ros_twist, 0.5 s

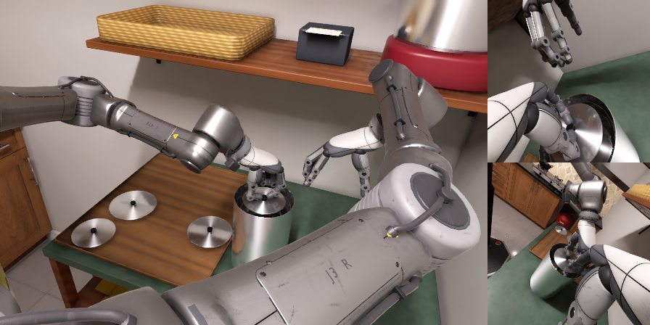R 728 -25 299, 0 -1 -100, -45 89 0, 104, tips 9 -10 133, 25 113 135, 6 113 135, -12 113 131. L 657 118 215, 4 -1 -100, -93 36 -4, 3, tips 17 -36 122, 21 -62 123, 7 -49 67, -11 -47 60. Base. Camera 153 -344 733, 58 62 -52, 75 -66 5

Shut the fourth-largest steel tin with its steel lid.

right_twist: {linear: {x: 0.000, y: 0.000, z: 0.000}, angular: {x: 0.00, y: 0.00, z: 0.00}}
right_gripper: {position: 0.103}
right_thumb: {thumb_x: 0.000, thumb_y: 0.000, thumb_z: 0.000}
right_index: {index_x: 0.000, index_y: 0.000, index_z: 0.000}
right_middle: {middle_x: 0.000, middle_y: 0.000, middle_z: 0.000}
right_ring: {ring_x: 0.000, ring_y: 0.000, ring_z: 0.000}
left_twist: {linear: {x: 0.000, y: 0.000, z: -0.085}, angular: {x: 0.00, y: 0.00, z: 0.00}}
left_gripper: {position: 0.000}
left_thumb: {thumb_x: 0.000, thumb_y: 0.000, thumb_z: 0.000}
left_index: {index_x: 0.000, index_y: 0.000, index_z: 0.000}
left_middle: {middle_x: 0.000, middle_y: 0.000, middle_z: 0.000}
left_ring: {ring_x: 0.000, ring_y: 0.000, ring_z: 0.000}
cmd_vel: {linear: {x: 0.000, y: 0.000}, angular: {z: 0.000}}
